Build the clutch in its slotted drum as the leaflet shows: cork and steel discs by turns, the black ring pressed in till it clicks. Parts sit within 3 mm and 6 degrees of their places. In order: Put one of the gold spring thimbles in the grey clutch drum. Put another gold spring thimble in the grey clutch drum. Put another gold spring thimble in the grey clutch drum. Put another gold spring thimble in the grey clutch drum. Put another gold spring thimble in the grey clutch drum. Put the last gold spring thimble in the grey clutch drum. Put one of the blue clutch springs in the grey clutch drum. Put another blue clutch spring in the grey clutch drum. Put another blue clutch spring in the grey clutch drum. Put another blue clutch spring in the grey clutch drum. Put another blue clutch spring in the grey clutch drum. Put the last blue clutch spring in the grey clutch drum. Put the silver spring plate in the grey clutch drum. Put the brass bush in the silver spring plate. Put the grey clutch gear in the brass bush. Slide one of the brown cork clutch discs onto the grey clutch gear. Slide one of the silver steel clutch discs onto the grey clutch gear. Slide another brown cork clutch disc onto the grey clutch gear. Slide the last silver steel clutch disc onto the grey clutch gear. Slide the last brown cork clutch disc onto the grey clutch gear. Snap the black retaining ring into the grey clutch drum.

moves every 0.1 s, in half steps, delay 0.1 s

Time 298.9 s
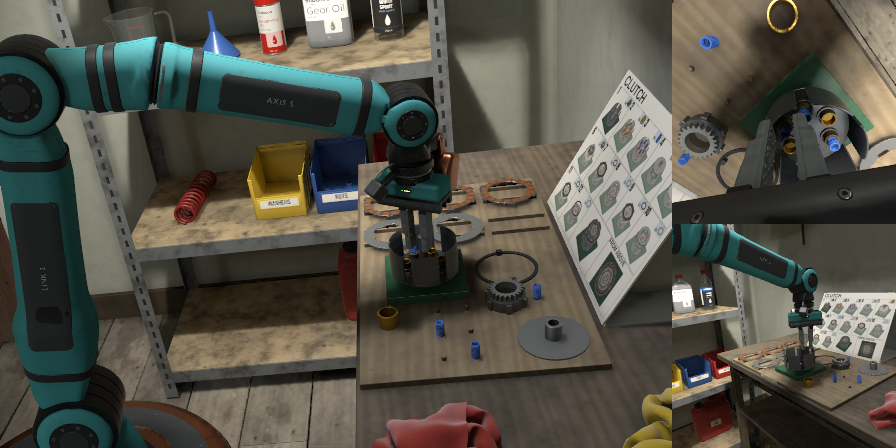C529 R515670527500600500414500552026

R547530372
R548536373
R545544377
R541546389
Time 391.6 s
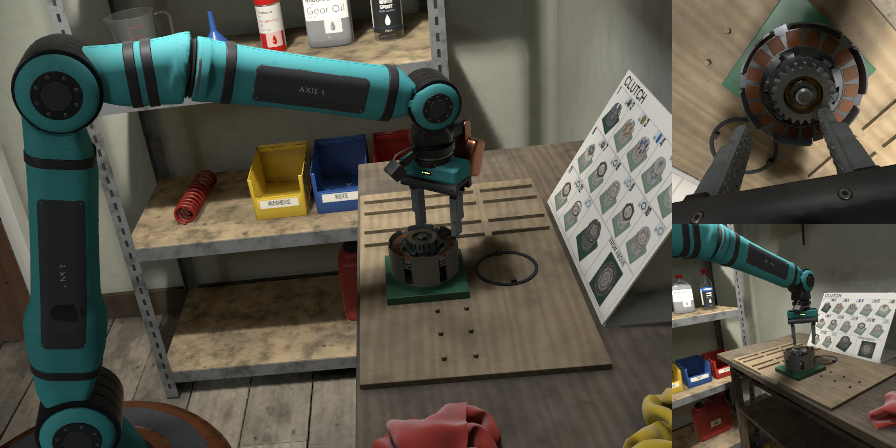C529 R527671547499600500428499569061

R597522506499572499500
R593536505500574497500
R589552504501574498500
R574566505501568498500
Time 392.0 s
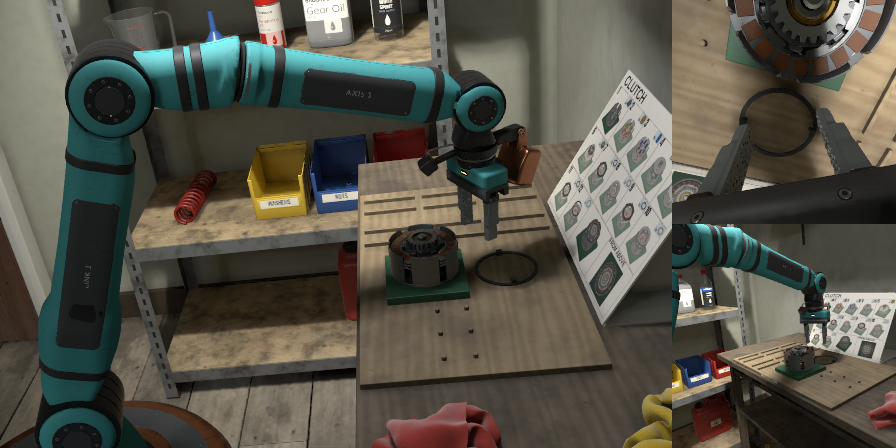C529 R543676548500600500464500593058

R552572503500554500500
R531560502499538498500
R512542500498522498500
R502522500
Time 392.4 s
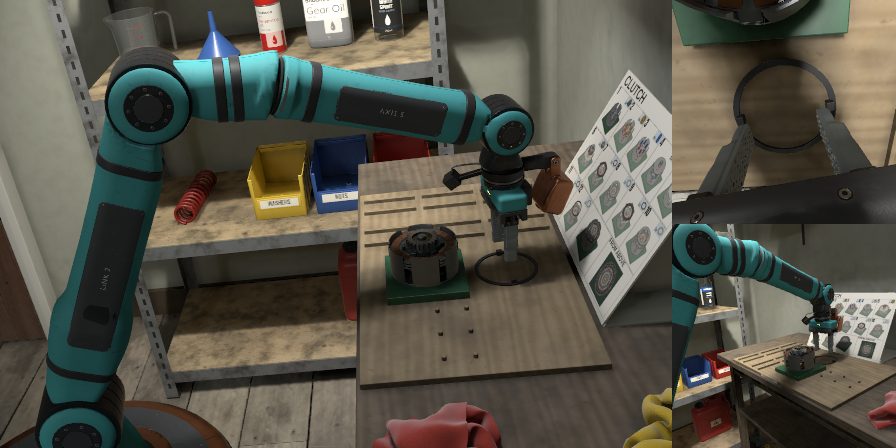C529 R550687548500600500488500599058

R500510500500504500500
R498502500
hold
hold
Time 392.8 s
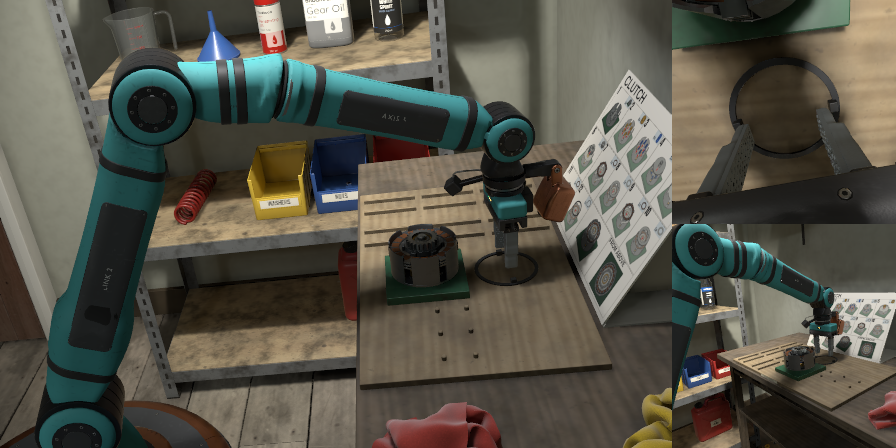C529 R550689548500600500491500600058

R498510500
R498524500
R498530500
R498526500
R498514500
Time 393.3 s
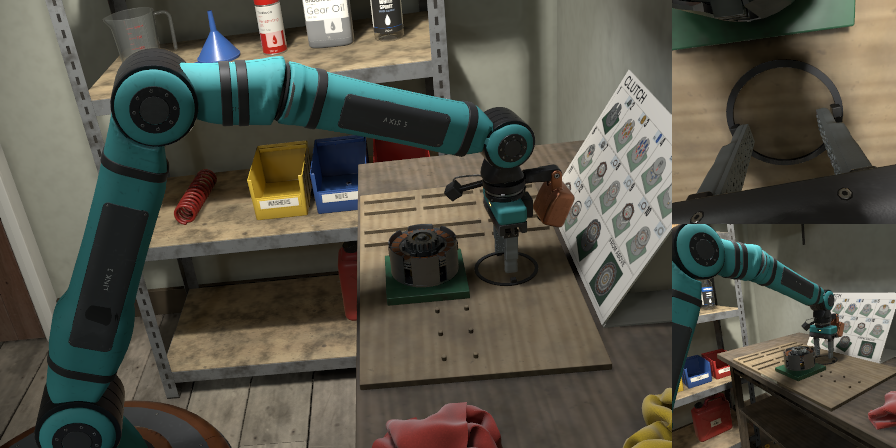C529 R550693548500600500491500600058

R498506500
hold
R498498500500500500519
hold
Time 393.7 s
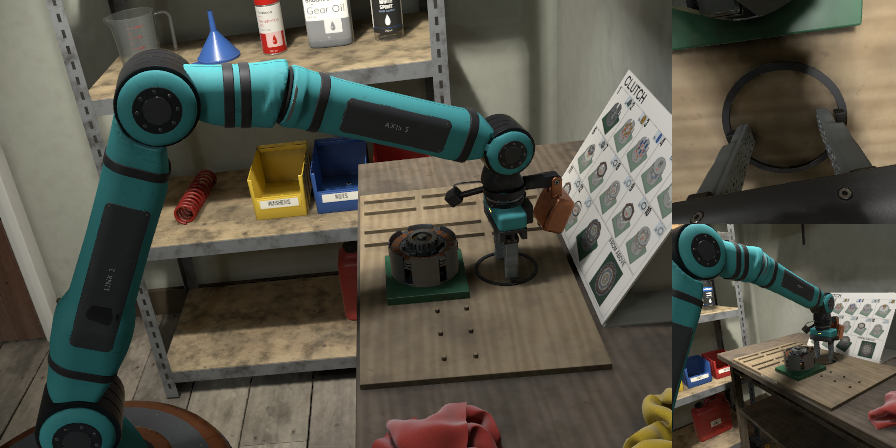C529 R550694548500600500491500600059

hold
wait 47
R498494500
R498474500500494498500
R498450500500486498500
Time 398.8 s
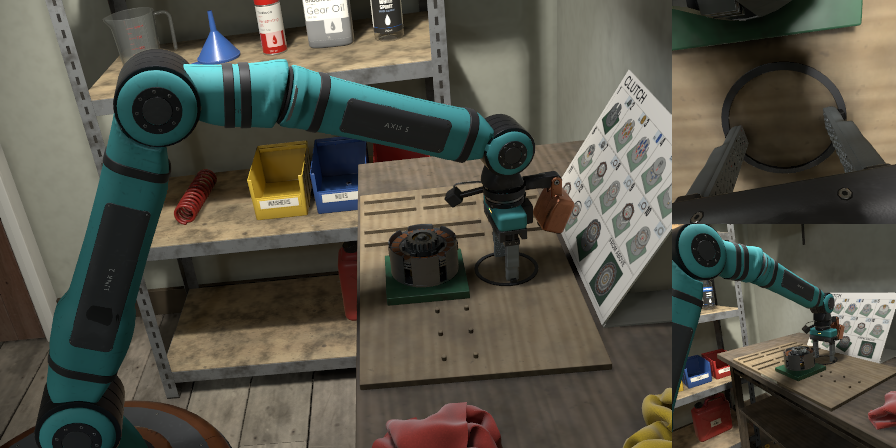C529 R550694548500600500491500600070

R494422499500466498500
R488406501500446500500
R478400498500428500500
R468400498500418500500
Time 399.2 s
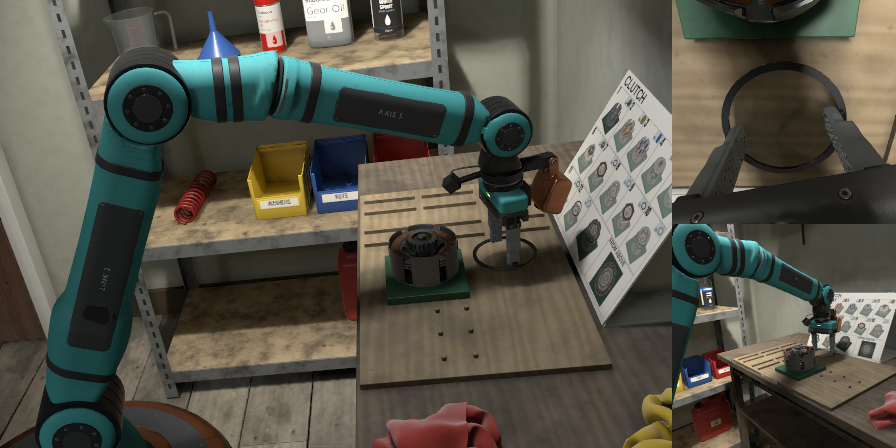C529 R549682548500600500471500596070

R452414497500414500500
R439430496500412500500
R423452495500412500500
R412470493500412500500
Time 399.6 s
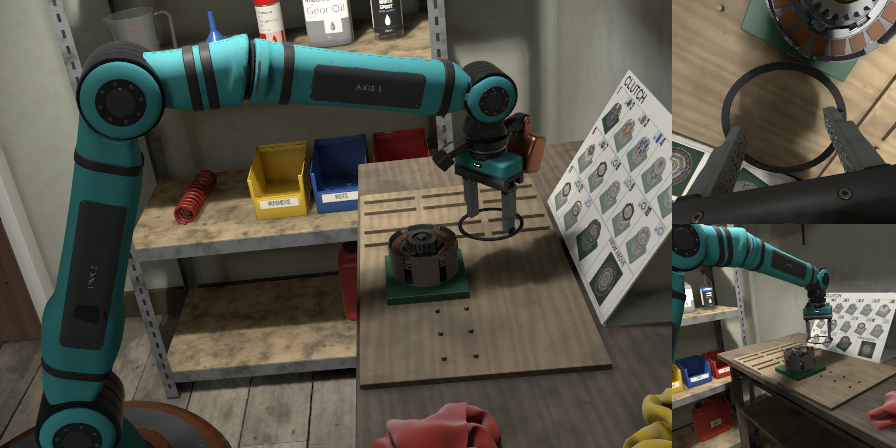C529 R541669548501600500428500570070

R403490494498412501500
R399502492499414503500
R402510494501424502500
R411512494501440502500
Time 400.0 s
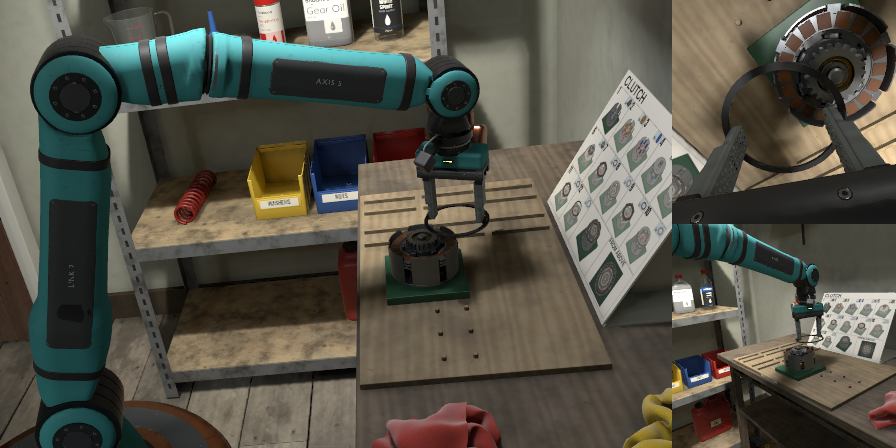C529 R526667547500600500403500526070

R434508496500460500500
R457504497500478500500
R478500499500490500500
hold
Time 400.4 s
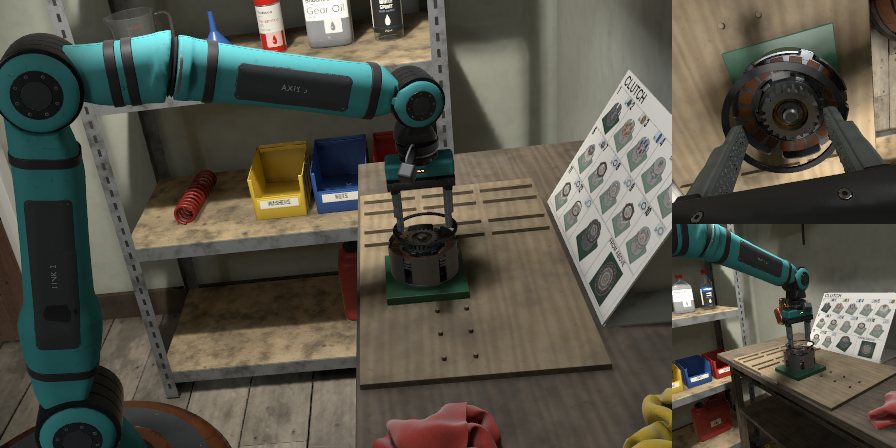C529 R515669546501600500400501503070

hold
hold
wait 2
R498512498
R498526500500502500500
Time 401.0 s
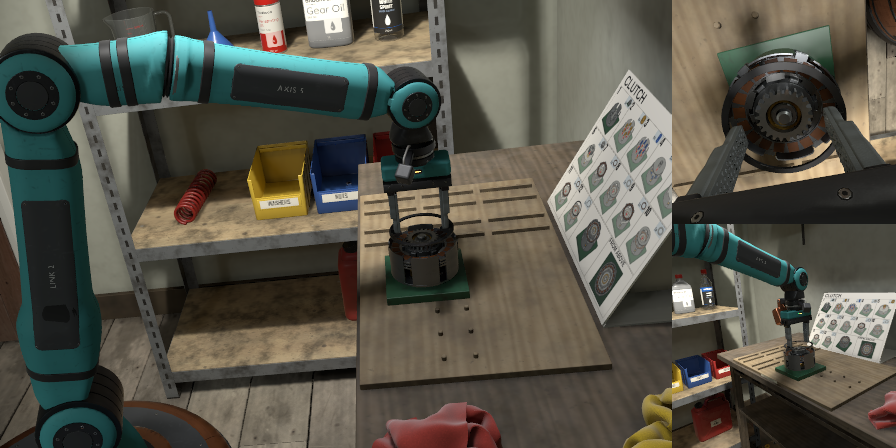C529 R514669546500600500400500502070

R498532500
R500524500
R498516500
R498514498
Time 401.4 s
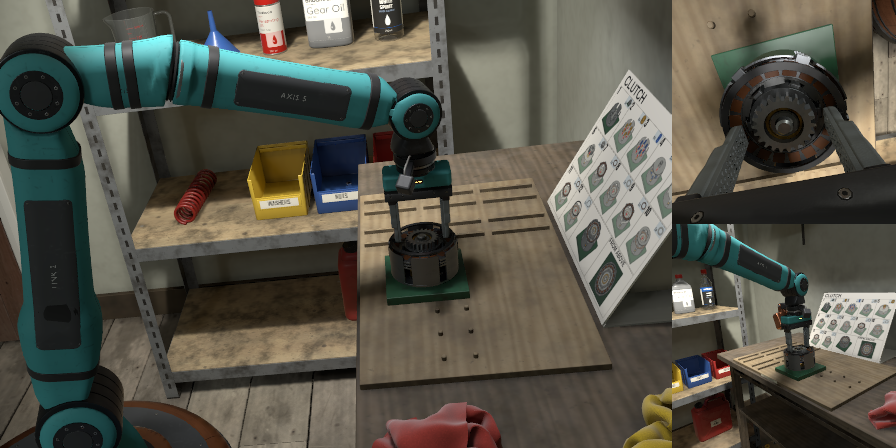C529 R515674546500600500400500503070

R498514500
R498514500
R498514500
R498520500
R500524500
